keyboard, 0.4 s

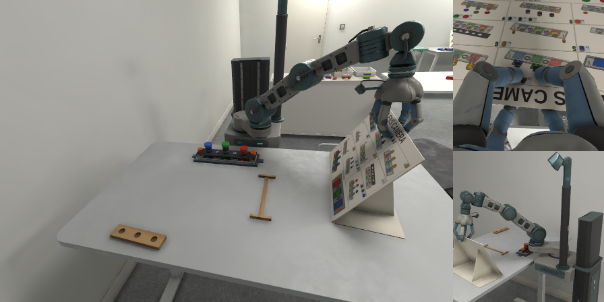R 492 325 608, 9 99 -12, 90 -3 44, 31, tips 0 -24 158, 25 0 157, 0 26 157, -25 0 158. Base. Camera 568, -3 52 86, 100 7 0

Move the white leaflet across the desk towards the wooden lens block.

> x4 thumb 0 2 -1 index -6 0 0
